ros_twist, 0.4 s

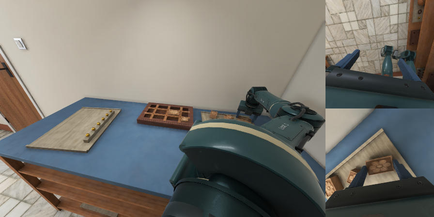R -40 -866 52, -2 -34 -94, -100 7 -1, 74. L 300 279 148, 1 1 -100, 0 -100 -1, 110. Base. Head -57 30. Camera 78 -77 467, 47 -73 -50, -84 -54 0

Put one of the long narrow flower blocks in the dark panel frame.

right_twist: {linear: {x: 0.027, y: 0.008, z: 0.096}, angular: {x: 0.00, y: 0.00, z: 0.02}}
right_gripper: {position: 0.065}
left_twist: {linear: {x: 0.000, y: 0.000, z: 0.000}, angular: {x: 0.00, y: 0.00, z: 0.00}}
left_gripper: {position: 0.110}
cmd_vel: {linear: {x: 0.000, y: 0.000}, angular: {z: 0.000}}
head: {pan: 0.00, tilt: 0.00}
